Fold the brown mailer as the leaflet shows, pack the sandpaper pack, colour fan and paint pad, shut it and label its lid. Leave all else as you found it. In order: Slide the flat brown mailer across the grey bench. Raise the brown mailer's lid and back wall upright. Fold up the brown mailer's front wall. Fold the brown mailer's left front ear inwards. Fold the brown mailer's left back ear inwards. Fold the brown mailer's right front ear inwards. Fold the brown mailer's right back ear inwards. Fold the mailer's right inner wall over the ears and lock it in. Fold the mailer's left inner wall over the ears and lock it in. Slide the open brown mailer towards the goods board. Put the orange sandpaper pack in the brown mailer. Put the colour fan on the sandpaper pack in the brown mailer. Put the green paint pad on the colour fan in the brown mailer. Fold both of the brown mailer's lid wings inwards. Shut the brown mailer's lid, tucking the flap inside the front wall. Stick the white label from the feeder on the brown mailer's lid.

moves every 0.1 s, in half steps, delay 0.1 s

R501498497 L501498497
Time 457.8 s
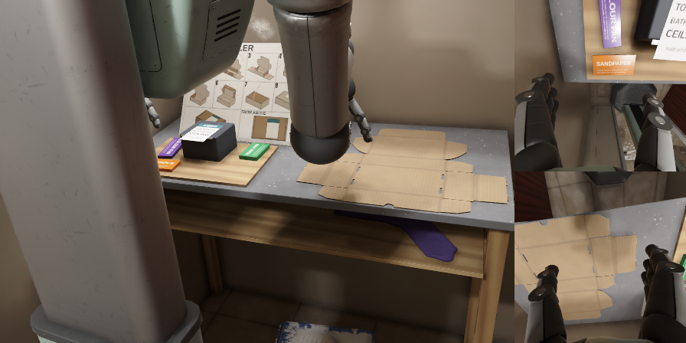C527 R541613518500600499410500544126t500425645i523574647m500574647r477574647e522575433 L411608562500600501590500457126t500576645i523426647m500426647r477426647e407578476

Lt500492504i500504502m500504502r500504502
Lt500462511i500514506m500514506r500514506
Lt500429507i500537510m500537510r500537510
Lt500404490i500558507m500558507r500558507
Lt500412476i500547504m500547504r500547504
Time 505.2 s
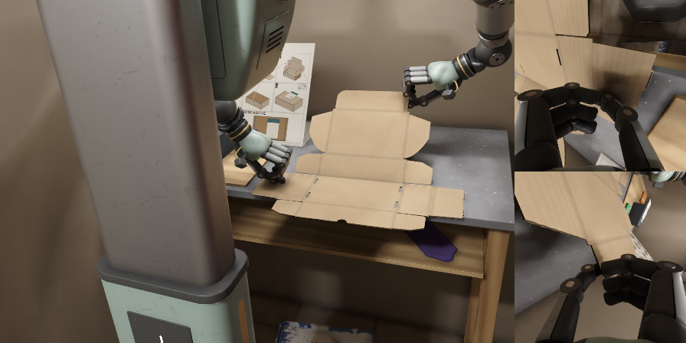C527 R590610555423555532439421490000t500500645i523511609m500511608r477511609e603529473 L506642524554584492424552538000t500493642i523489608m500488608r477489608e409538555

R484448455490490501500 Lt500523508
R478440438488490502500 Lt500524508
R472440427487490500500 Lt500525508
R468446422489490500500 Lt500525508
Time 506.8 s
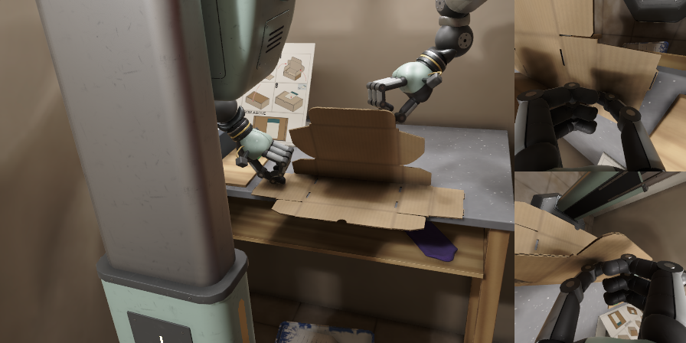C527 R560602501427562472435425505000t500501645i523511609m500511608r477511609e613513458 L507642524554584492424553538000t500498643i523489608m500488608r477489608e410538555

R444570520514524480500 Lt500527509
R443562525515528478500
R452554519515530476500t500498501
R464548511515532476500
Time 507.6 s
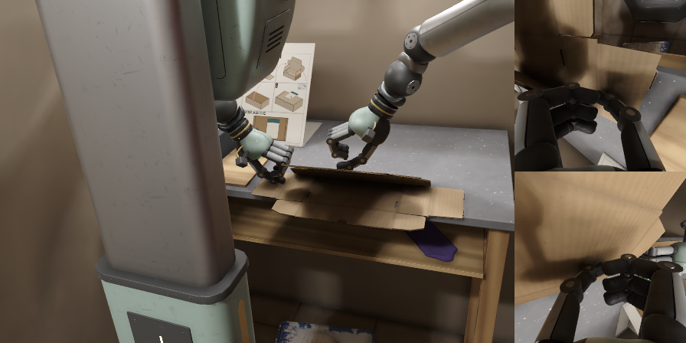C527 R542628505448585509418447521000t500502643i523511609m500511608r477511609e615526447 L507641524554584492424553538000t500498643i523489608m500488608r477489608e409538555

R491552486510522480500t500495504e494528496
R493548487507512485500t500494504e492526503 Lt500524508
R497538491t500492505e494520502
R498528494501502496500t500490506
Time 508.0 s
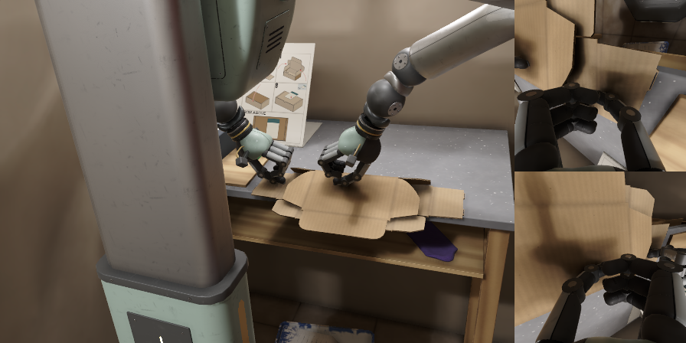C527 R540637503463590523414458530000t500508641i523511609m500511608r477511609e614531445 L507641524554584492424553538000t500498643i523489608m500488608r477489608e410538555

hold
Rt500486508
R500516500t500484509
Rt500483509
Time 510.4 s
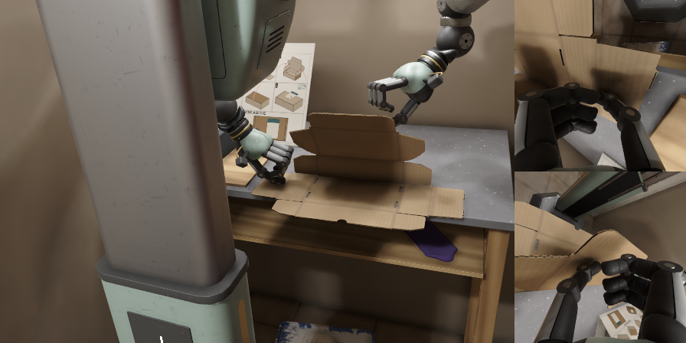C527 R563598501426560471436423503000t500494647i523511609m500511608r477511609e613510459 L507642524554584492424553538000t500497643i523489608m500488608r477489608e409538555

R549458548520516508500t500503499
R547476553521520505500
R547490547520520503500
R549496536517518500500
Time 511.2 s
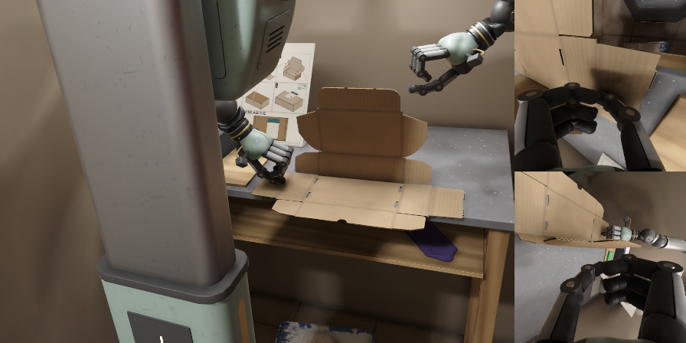C527 R586588516421561504439421498000t500500646i523511609m500511608r477511609e617507448 L507642524554584492424553538000t500497643i523489608m500488608r477489608e409538555

R519498489502506495500
hold
hold
hold
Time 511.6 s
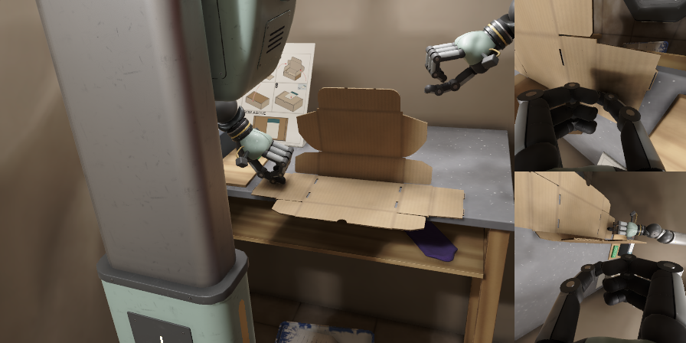C527 R592588513424564510436423499000t500500646i523511609m500511608r477511609e618506442 L507642524554584492424553538000t500497643i523489608m500488608r477489608e409538555

hold
hold
R496502501
R495502504
hold
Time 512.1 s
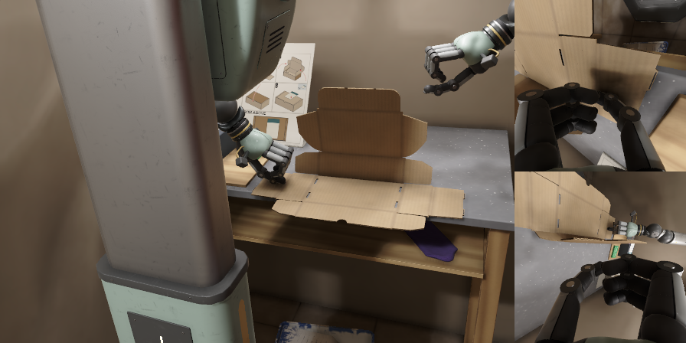C527 R592588513424564510436423499000t500500646i523511609m500511608r477511609e618506442 L507642524554584492424552538000t500497643i523489608m500488608r477489608e410538555

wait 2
R501500502 L496528501
R502500506 L499528503 B498502498
R504500511500498500500 L499528504500498500500 B497504495
R505498513500496500500 L502528506 B496506493
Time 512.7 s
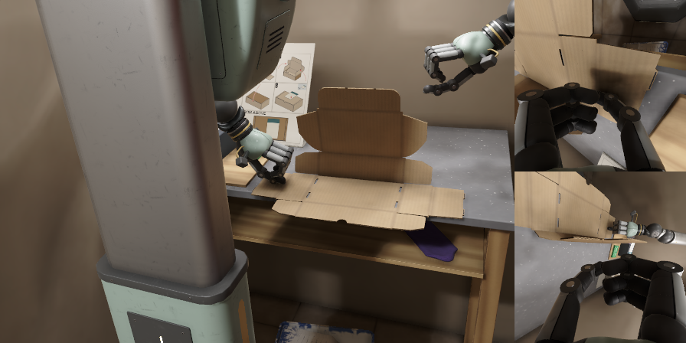C527 R592588514424564510436423499000t500500646i523511609m500511608r477511609e617506443 L507642524554584492424552538000t500497643i523489608m500488608r477489608e409538555

R507498519 L505528507500496500500 B495508492
R511500524499496498500 L508528510 B493510491
R512500525 L509528512500496500500 B492511489
R513498527500496500500 L510528513499496498500 B492511488
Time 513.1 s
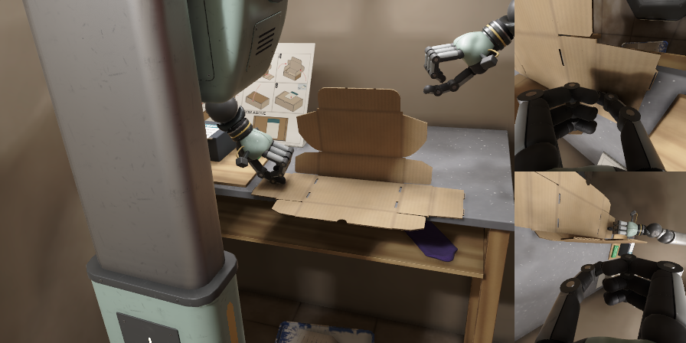C527 R592589513424564510436424499000t500500645i523511609m500511608r477511609e612505446 L507642524554584492424552538000t500497643i523489608m500488608r477489608e410538556

R513500527500494500500 L510528513499494498500t500524508 B492512487
R515500531500494500500 L512528513498494501500 B491512487
R515500531500494500500 L513528514498494501500e521512498 B491512486
R515500530 L512528512500496500500 B491512487
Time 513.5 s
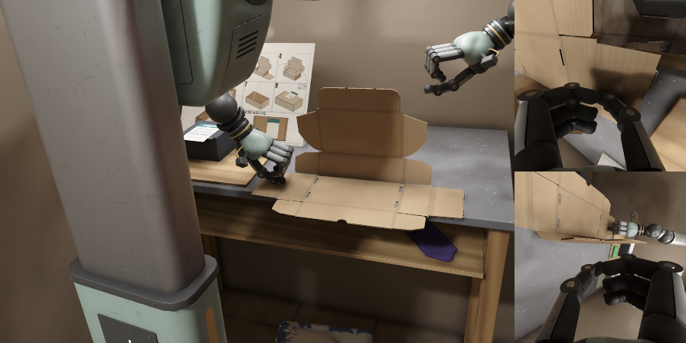C527 R592588513424564510436423499000t500500645i523511609m500511608r477511609e603504451 L507642524554584492424552538000t500497643i523489608m500488608r477489608e410539557

R514500527499496498500 L512528512500496500500 B492512488
R513500525499494498500 L511528510500496500500t500523507 B492511488
R513498523 L510528511500496500500 B493510489
R511502519500496500500 L509528509500496500500t500522507 B494509491
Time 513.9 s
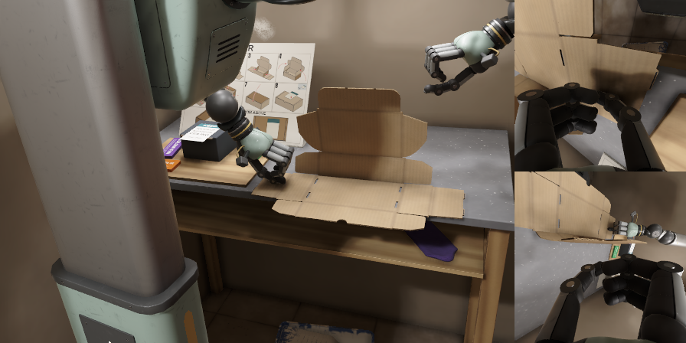C527 R592588513424564510435424499000t500500645i523511609m500511608r477511609e592504458 L507642524553584492424552538000t500498643i523489608m500488608r477489608e411538558

R510502515 L505528506t500521507 B495507493
R506500513 L503530505499498498500t500520507 B496505495
R504500507 L502530504 B498503497
Lt500519507
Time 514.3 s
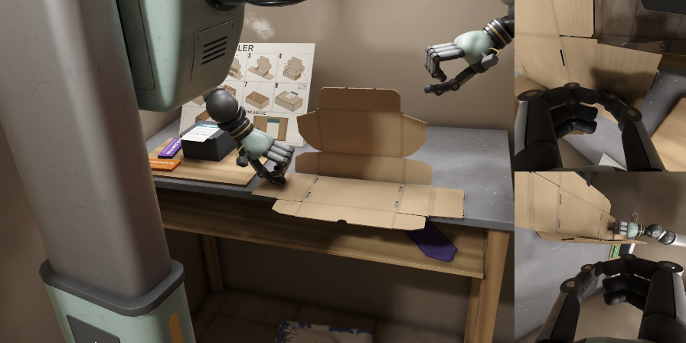C527 R592588513424564510435424499000t500500645i523511609m500511608r477511609e585506460 L507641524554584492424552538000t500499643i523489608m500488608r477489608e411539559

hold
Lt500518507
hold
hold
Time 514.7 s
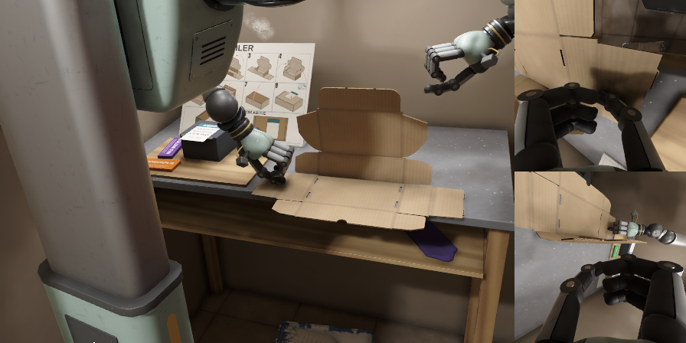C527 R592588513424564510435424500000t500500645i523511609m500511608r477511609e585506460 L507641524554584492424552538000t500499643i523489608m500488608r477489608e411539559

R483504475499506494500 L500500500500500500500t500517507
R465510448498512487500
R455506433499512485500 Lt500516506
R450504429499512480500 Lt500515506
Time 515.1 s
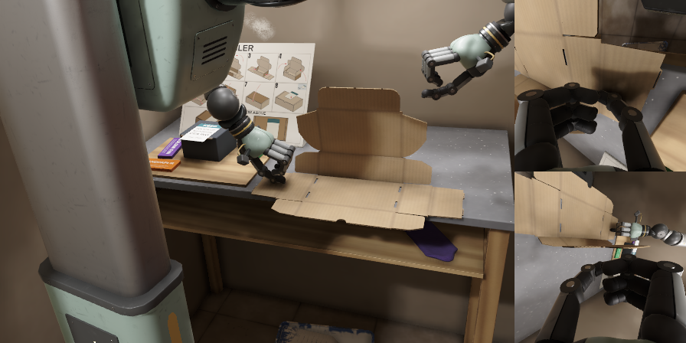C527 R589590508428568513432427503000t500500645i523511609m500511608r477511609e591505447 L507641524553584492423552538000t500502645i523489608m500488608r477489608e411538559

R446512438499514476500
R438530449499518471500
R431548461500520469500 Lt500512505
R430566477502518472500 Lt500511505
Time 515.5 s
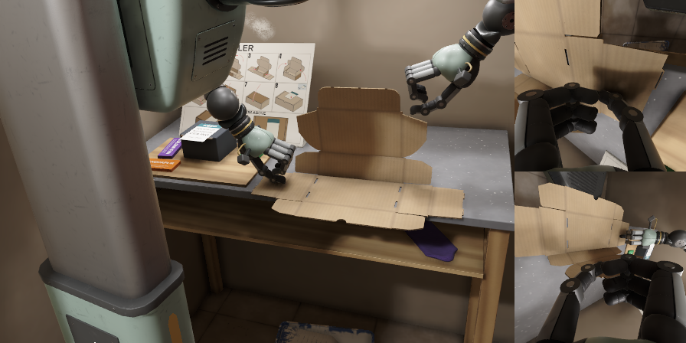C527 R578594495443580519421440512000t500500645i523511609m500511608r477511609e597509414 L508640524554584492424553538000t500505646i523489608m500488608r477489608e411538559

R436580492503516479500 Lt500511505
R444588509503514487500 Lt500509504
R450594521501512493500 Lt500508504
R455592527498510496500 Lt500508504
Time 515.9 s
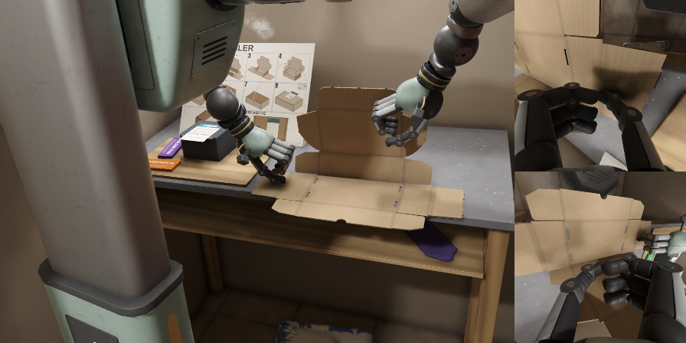C527 R564611493460588526414454522000t500500645i523511609m500511608r477511609e596515407 L508640524554584492424553538000t500504646i523489608m500488608r477489608e410538559

R464584532495510498500 Lt500508504
R477570539487506505500 Lt500508504
R491556545480502510500 Lt500508503
R500548549475500513500e479526612 Lt500507503
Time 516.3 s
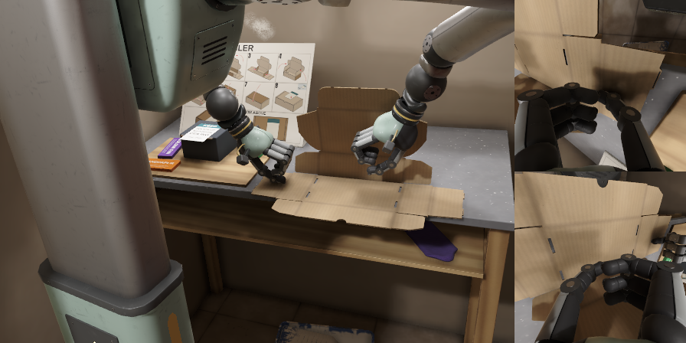C527 R557629500461589523416455530000t500500645i523511609m500511608r477511609e595524421 L507640524554584492424552538000t500502646i523489608m500488608r477489608e410538559

R501542542477500512500e474522603
R499532525488500506500e479520565 Lt500507503
R498532505495500503500e485520532
R500532500 Lt500507503
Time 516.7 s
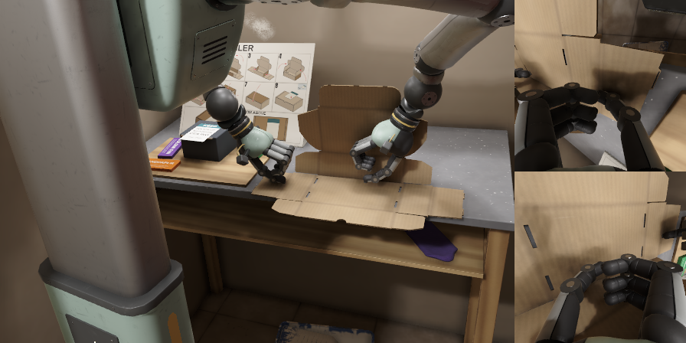C527 R557639508454588510420453537000t500500645i523511609m500511608r477511609e591529440 L507641524554584492424552538000t500501646i523489608m500488608r477489608e410538559

R500532500
R498530501500500500500
R496530502t500496502
R494528501t500494503 Lt500506503
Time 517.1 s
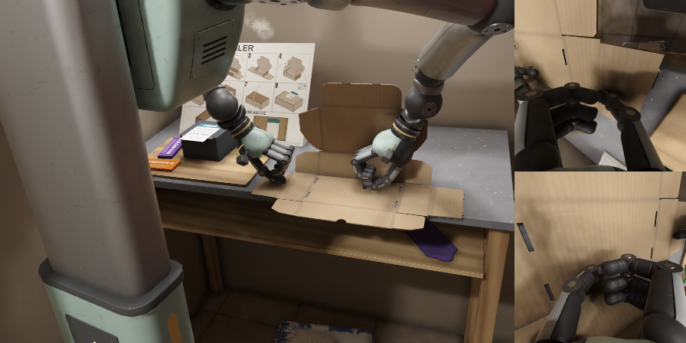C527 R558644508453588510420453538000t500507642i523511609m500511608r477511609e589532443 L507641524554584492424552538000t500501646i523489608m500488608r477489608e410538559

Rt500493504
Rt500491505 Lt500505502
Rt500489506
Rt500486507 L499500498
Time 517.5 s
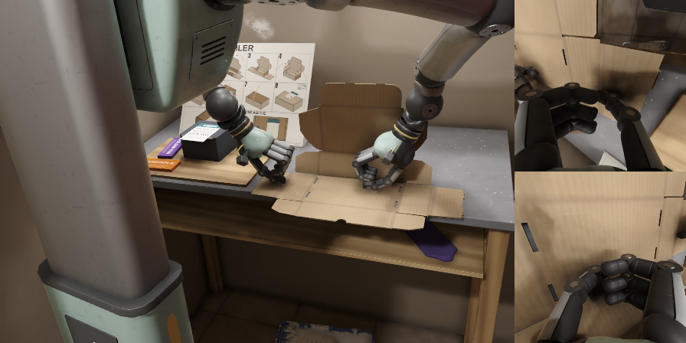C527 R559645508454588510420454538000t500511639i523511609m500511608r477511609e589533443 L507641524554584492424552538000t500501646i523489608m500488608r477489608e411538559

Rt500484508 L499482498
Rt500482509 L499464498t500504502
Rt500481509 L500454500t500498499
Rt500479509 L502460490499494498500t500496498
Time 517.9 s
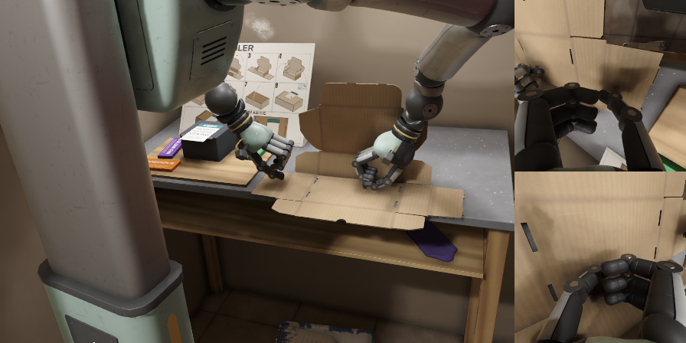C527 R558645508454588510420454538000t500510640i523511609m500511608r477511609e589533443 L507636523554584492424552538000t500505647i523489608m500488608r477489608e410537560

Rt500478509 L502478465495480494500t500495498e498508496
Rt500477510 L504494442493470490500e499532489
Rt500475510 L506500432492466488500t500498499e500550482
Rt500474510 L506500432492466488500e500556478
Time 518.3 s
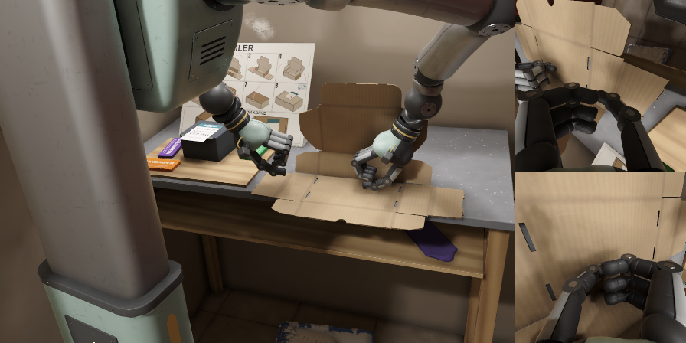C527 R558644508454588510420454538000t500508641i523511609m500511608r477511609e589533443 L508631515558581498421557524000t500501646i523489608m500488608r477489608e409538559

Rt500473510 L506500432494466488500e506560472
Rt500472510 L506500432494466488500e512564467
Rt500470510 L506500432494466488500e522562464
Rt500469510 L508500433494466488500e545558461
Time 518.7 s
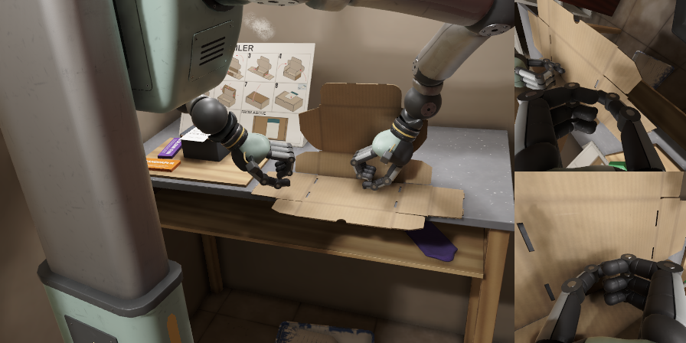C527 R558644508454588510420454538000t500506641i523511609m500511608r477511609e589533443 L509631500564576509424565499000t500500645i523489608m500488608r477489608e410551553

Rt500468510 L510504432494466488500e587542460
Rt500468511 L516512434496468488500e633526452
Rt500468511 L527524434501470488500e658528426
Rt500468511 L537536432503472489500e649542392
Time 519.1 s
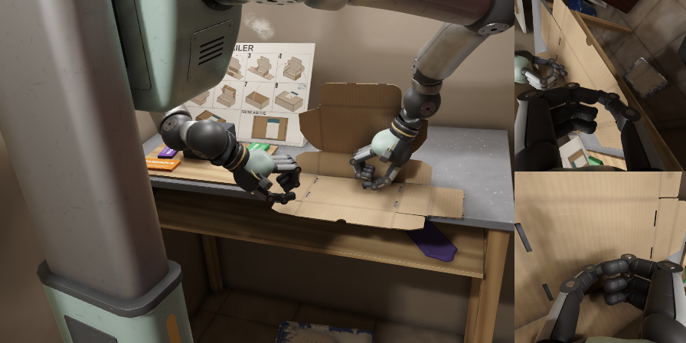C527 R557644509454588510420454538000t500504642i523511609m500511608r477511609e589533443 L511633485566571522432570478000t500500645i523489608m500488608r477489608e427561544

R497530499498500501500 L541554443504478491500e588558390
Rt500467511 L543572465504484491500e511574402
L538562503e454566440
L531536538500498500500e435538486
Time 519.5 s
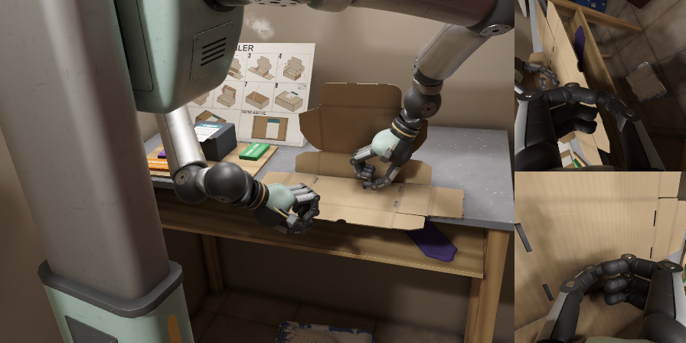C527 R557644509453588510420453538000t500504642i523511609m500511608r477511609e589533444 L519646475566567534440574469000t500500645i523489608m500488608r477489608e444573523

L523498545497500504500
L515464530495500507500
L513450516490500516500
Rt500467511 L511450512486500525500
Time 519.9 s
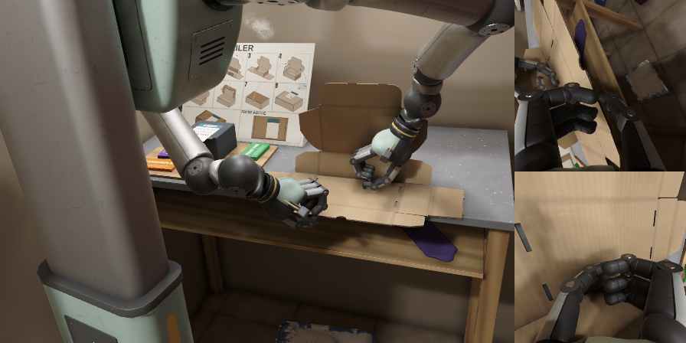C527 R557644509453588510420453538000t500504642i523511609m500511608r477511609e589533443 L524643481563571533437571467000t500502646i523489608m500488608r477489608e434577523

L514452520486506525500t500496498
L520452530489512522500
Rt500466511 L522458538491518518500t500492497
Rt500468510 L525468548495526512500t500492496
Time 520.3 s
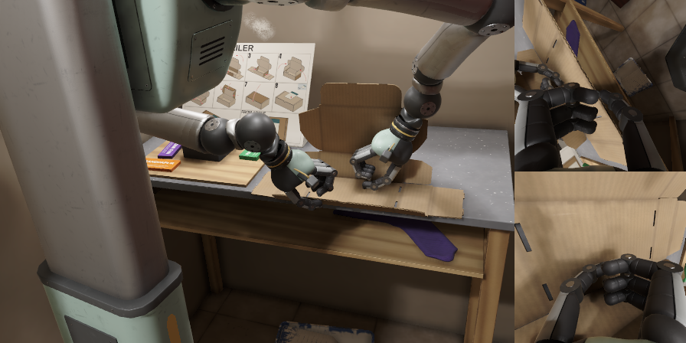C527 R557644509453588510420453538000t500503642i523511609m500511608r477511609e589533443 L526633486550583523424555466000t500506648i523489608m500488608r477489608e419585516

L526482556496534505500t500491496
Rt500467510 L526500561498536501500t500490495
L524514560498536501500t500490495
Rt500467511 L520524548498526501500t500490496
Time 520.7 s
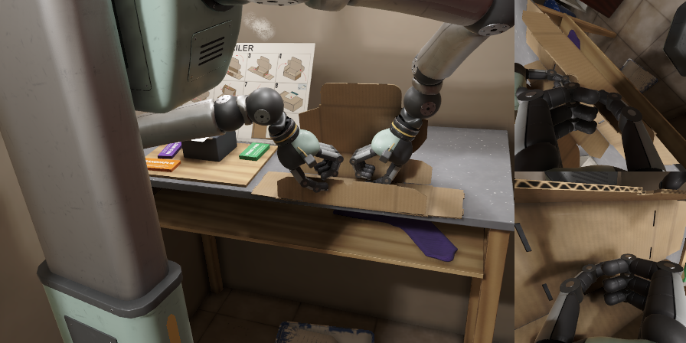C527 R557644509453588510420453538000t500503642i523511609m500511608r477511609e588533444 L530631497551586510416551484000t500502646i523489608m500488608r477489608e412594493

L516528537500516500500t500492496
L511520521500508500500t500495498
Lt500498500
Rt500466511 Lt500500501
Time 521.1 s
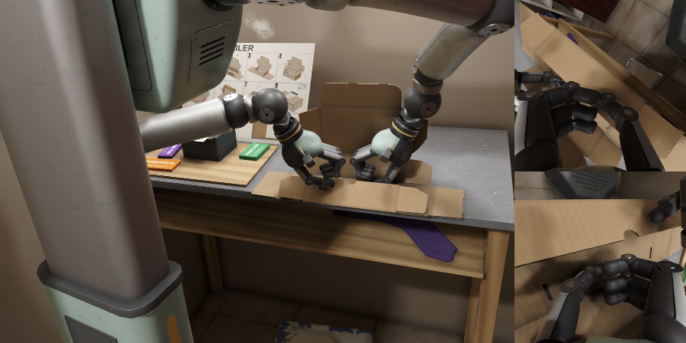C527 R557644509453588510420453538000t500503643i523511609m500511608r477511609e589533443 L533635502551586504414551494000t500493641i523489608m500488608r477489608e417594487

L504504507
Rt500465511 L505506509t500502502
L506514512500502500500
Rt500465511 L509524518t500504503
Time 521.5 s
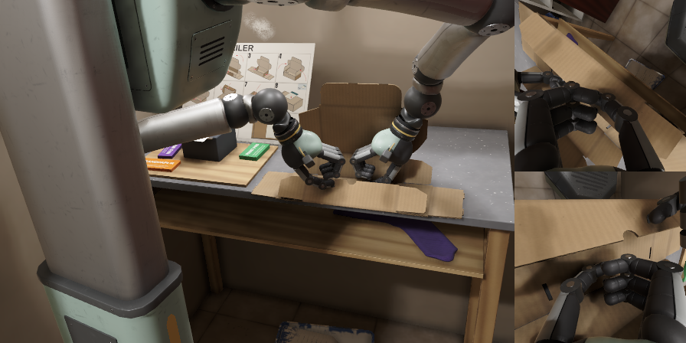C527 R557643509453588510420453538000t500503643i523511609m500511608r477511609e589533443 L533635503551586504414551494000t500492641i523489608m500488608r477489608e417594487

Rt500464511 L510528520498504501500
L512532523t500509505
L511528521499500503500t500511506
Lt500512507
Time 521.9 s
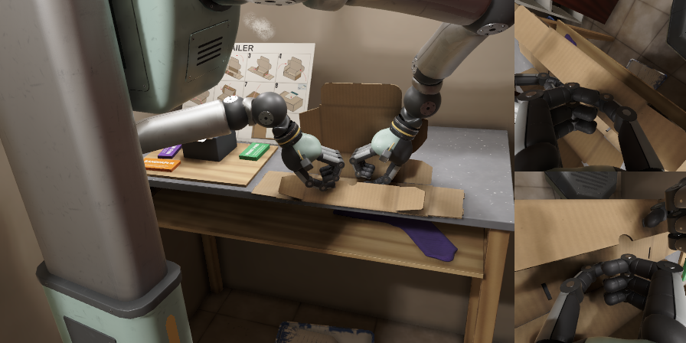C527 R557643509453588511420453537000t500502644i523511609m500511608r477511609e588533444 L533637504552585502415552497000t500489638i523489608m500488608r477489608e417594487

Rt500465510 Lt500514508
Lt500513509
Rt500464510 L510518515t500514510
L505500502499492503500t500516511
L499482485499484503500t500517511
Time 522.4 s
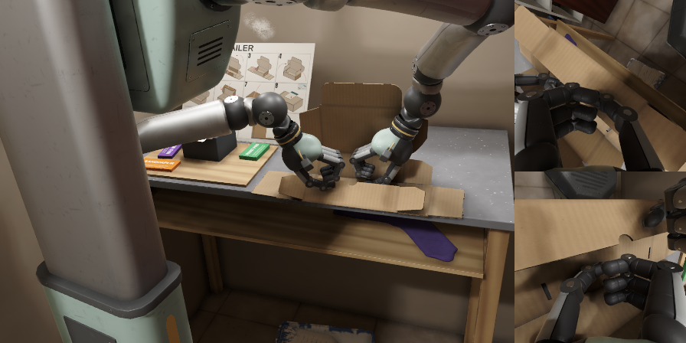C527 R557643509453588511420453537000t500502644i523511609m500511608r477511609e588533444 L533637504552585503415552497000t500490639i523489608m500488608r477489608e417594488

Rt500463511 L490474467500476500500t500518510
L483470453500470500500t500519508
Rt500462511 L477482447500468500500t500514505
L470500446501470497500t500505501
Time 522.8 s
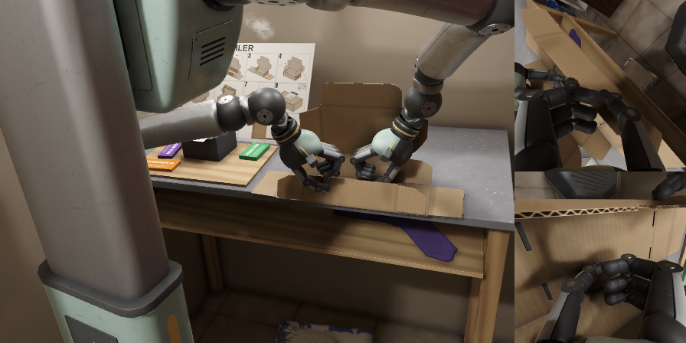C527 R557643509453588510420453537000t500503643i523511609m500511608r477511609e589533443 L531630496551585512417552480002t500509650i523489608m500488608r477489608e413594492

L457508459502490495500t500493497
L448504473500512496500t500489495
L449496483499526494500t500489495
Rt500462511 L452492493499534494500
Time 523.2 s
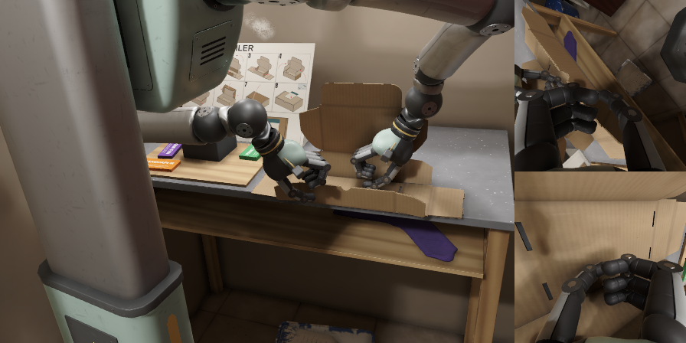C527 R557643509453587510420452537000t500503644i523511609m500511608r477511609e589532443 L521631487553584514419555479000t500505648i523489608m500488608r477489608e407590506

L452490502499536494500e420504453
L451490509499534494500
Rt500463510 L449488519499534494500
Rt500463510 L447486525497534495500
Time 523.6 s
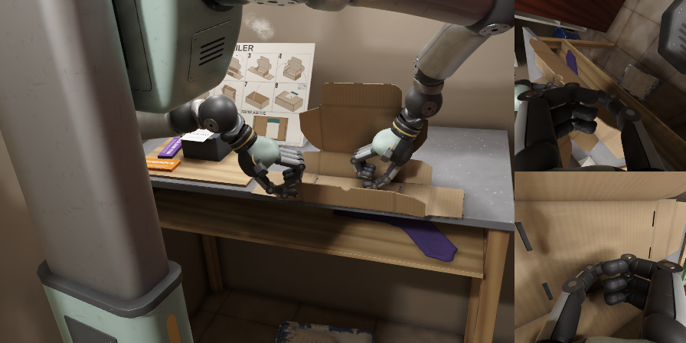C527 R557643509453587510420452537000t500503644i523511609m500511608r477511609e589533443 L510628487560580500420560500000t500500645i523489608m500488608r477489608e390591498

Rt500464510 L451488527498530496500
L461492524499526498500
L479496515497516499500
Rt500465510 L495500507
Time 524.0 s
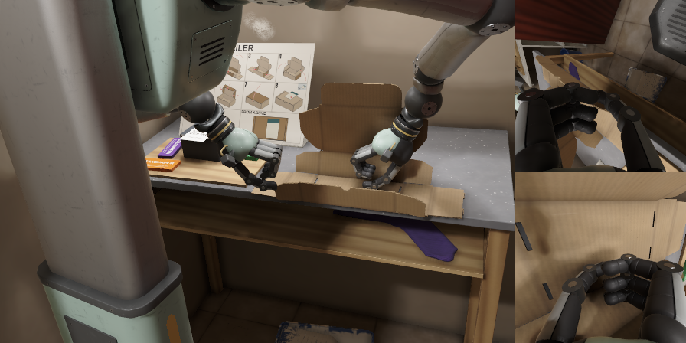C527 R557643509453588510420453537000t500503644i523511609m500511608r477511609e589533443 L500625492561579488423562517000t500500645i523489608m500488608r477489608e382588500

hold
Rt500466510
hold
hold
Rt500466510 L504502503
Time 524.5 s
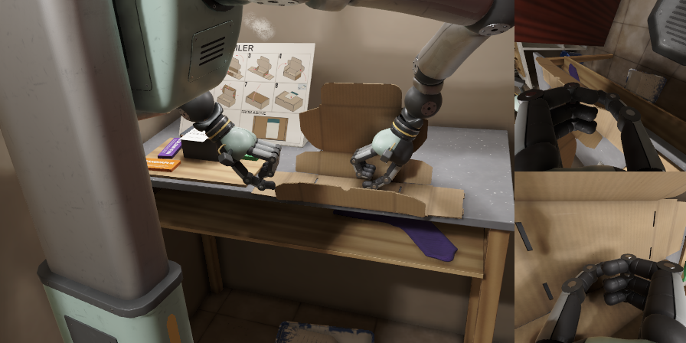C527 R557643509453588510420453538000t500504643i523511609m500511608r477511609e589533443 L500625492560579486423562517000t500500645i523489608m500488608r477489608e382587502

L506504504
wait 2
L502500504
hold
L503506505
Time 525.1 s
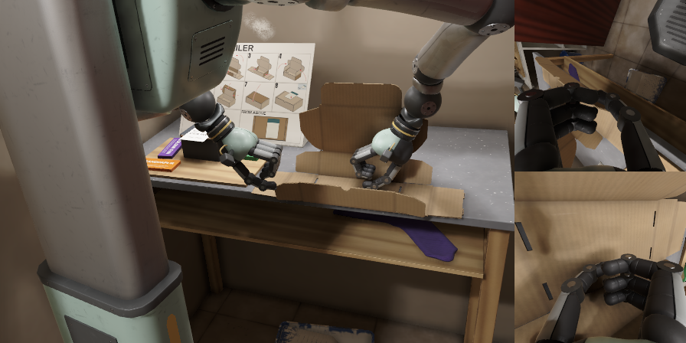C527 R557643509453588510420453538000t500503643i523511609m500511608r477511609e589533443 L500626492560579486423562517000t500500645i523489608m500488608r477489608e383588502

L510528511
L518546522
L528542542499504503500
L538526561496510506500
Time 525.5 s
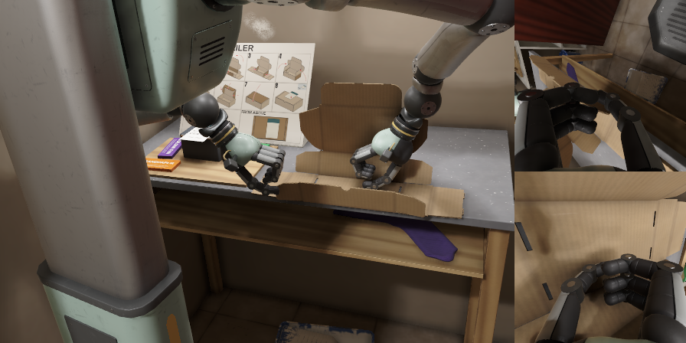C527 R557643509453588510420453538000t500503643i523511609m500511608r477511609e589533443 L502631494560579486423562517000t500500645i523489608m500488608r477489608e384588501

L546508564493518513500
L553494556491524518500e617474597
L567488538492520520500e626452606
L580494520495512521500e625442591
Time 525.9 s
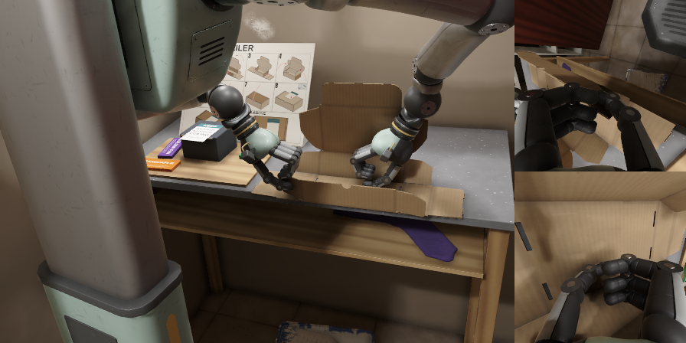C527 R557643509453588510420453538000t500503643i523511609m500511608r477511609e589533443 L512634506551582476421556525000t500501645i523489608m500488608r477489608e402586516

L583502491497508515500t500498499e619450556
L572510465497510513500
L546514450497518513500e587478498
L524512454499522512500t500498499e567472508
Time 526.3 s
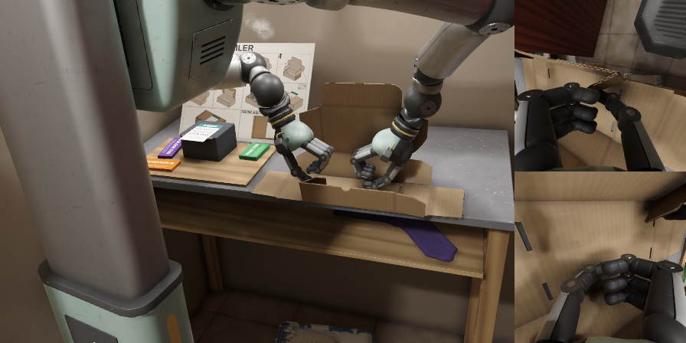C527 R557643509453588510420453538000t500503643i523511609m500511608r477511609e589532443 L528634504539587469417548530000t500501645i523489608m500488608r477489608e427576528

L494502501501504502500e501486520
L472488546502486490500
L454482564509482487500
Rt500465511 L452480560516486487500
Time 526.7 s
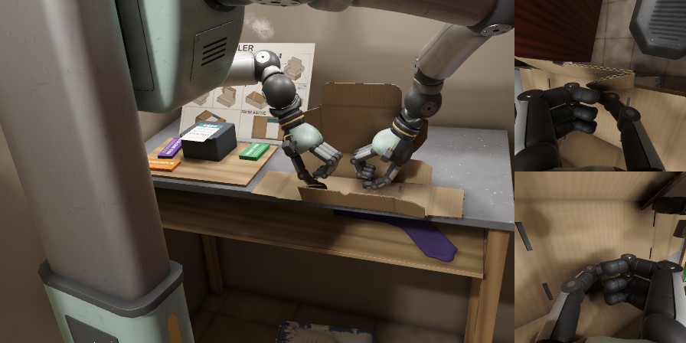C527 R557643509453588510420453537000t500503643i523511609m500511608r477511609e589532444 L528634503536587468418546533000t500499644i523489608m500488608r477489608e429573531

L458482546521492492500t500501500
L465486533521498494500
L481492516514500497500
L494498505
